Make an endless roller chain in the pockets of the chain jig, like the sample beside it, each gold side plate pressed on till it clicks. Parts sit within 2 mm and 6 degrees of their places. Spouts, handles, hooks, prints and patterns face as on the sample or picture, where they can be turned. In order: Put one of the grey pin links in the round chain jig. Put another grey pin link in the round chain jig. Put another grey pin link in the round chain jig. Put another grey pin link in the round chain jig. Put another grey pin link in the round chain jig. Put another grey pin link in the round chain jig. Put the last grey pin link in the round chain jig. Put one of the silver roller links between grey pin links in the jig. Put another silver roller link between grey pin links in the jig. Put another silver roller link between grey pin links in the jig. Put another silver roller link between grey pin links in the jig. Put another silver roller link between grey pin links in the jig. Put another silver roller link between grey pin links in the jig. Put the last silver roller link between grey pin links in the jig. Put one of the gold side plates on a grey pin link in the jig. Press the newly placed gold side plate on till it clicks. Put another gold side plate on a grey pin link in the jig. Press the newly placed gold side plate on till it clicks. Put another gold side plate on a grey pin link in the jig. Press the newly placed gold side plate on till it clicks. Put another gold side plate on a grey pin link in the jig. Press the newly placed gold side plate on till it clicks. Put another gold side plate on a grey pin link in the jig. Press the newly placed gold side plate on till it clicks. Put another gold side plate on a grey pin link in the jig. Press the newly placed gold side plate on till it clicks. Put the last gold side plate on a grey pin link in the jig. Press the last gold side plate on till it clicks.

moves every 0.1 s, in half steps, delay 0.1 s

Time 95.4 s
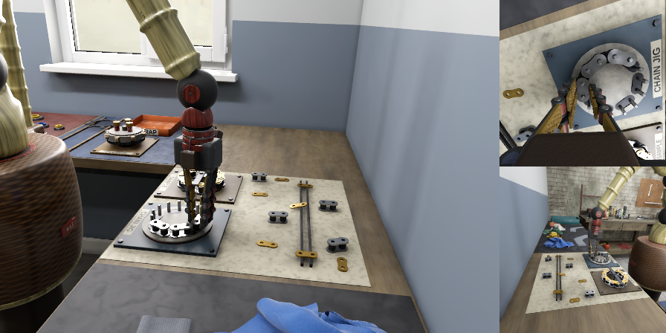C522 R475606435499600500406499534025e414453446

hold
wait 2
R498490499
R498482499
R498468499
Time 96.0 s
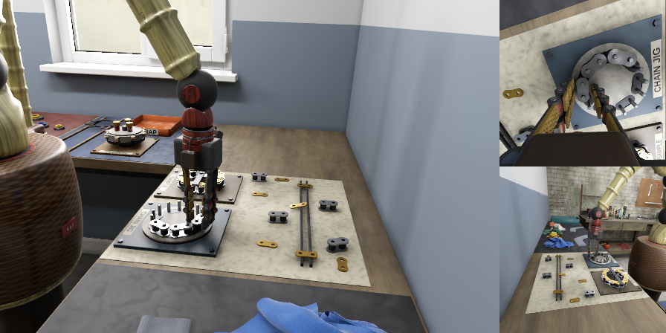C522 R475606435499600500406499534031e414452446

R500460500500494500500
R510462502500478500500
R519474507500460500503
R536486513500444500500
